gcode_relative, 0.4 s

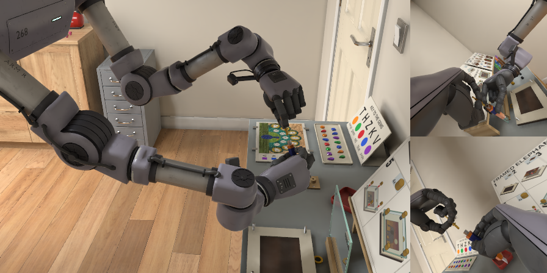R 640 72 192, -1 98 -19, 91 8 40, 8, tips 14 34 124, 21 58 125, 5 57 125, -12 43 56, -28 40 51. L 620 93 248, 39 -28 -88, -41 80 -43, 0, tips 15 -38 108, 21 -52 110, 5 -44 67, -12 -41 59, -27 -39 54. Base. Camera 703 -782 712, -27 83 -49, 96 29 -3

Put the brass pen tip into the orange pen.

T1 G91 G1 X0.0 Y0.0 Z0.0 A0.0 B0.0 C0.0 S0.0
T2 G91 G1 X2.2 Y-2.8 Z-5.3 A-3.6 B-4.2 C-0.2 S0.4
